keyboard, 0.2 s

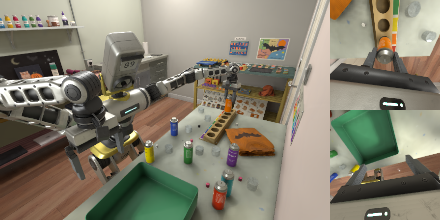R -183 320 344, 0 100 0, -64 0 -77, 110. L 432 475 1082, 0 100 0, -63 0 78, 44. Base. Camera 632, -2 45 89, 100 4 0

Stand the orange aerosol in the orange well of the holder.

L> f4 x16
